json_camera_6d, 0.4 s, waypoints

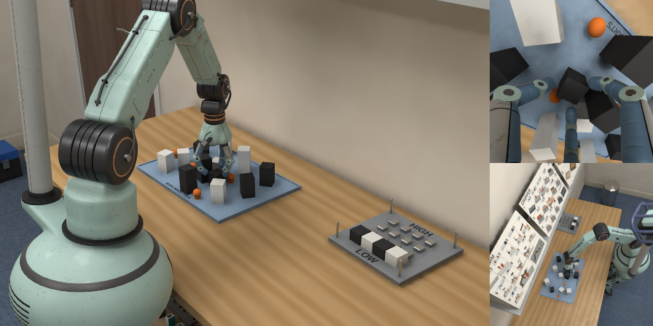R -80 16 1861, 2 90 44, -69 -30 66, 53, tips 0 -35 146, 31 18 147, -30 17 146. Base. Camera 897, -3 -90 -44
{"arm": {"position": [-0.080, 0.016, 1.861], "rotation": [-0.722, 0.319, -0.614, -0.691, -0.302, 0.656], "gripper": 0.053, "thumb": [0.000, -0.035, 0.146], "index": [0.031, 0.018, 0.147], "middle": [-0.030, 0.017, 0.146]}, "base": [0.000, 0.000, 0.000]}

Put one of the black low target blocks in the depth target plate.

{"arm": {"position": [-0.080, 0.026, 1.866], "rotation": [-0.722, 0.323, -0.612, -0.692, -0.303, 0.656], "gripper": 0.054, "thumb": [0.000, -0.035, 0.146], "index": [0.030, 0.018, 0.147], "middle": [-0.029, 0.017, 0.146]}, "base": [0.000, 0.000, 0.000]}
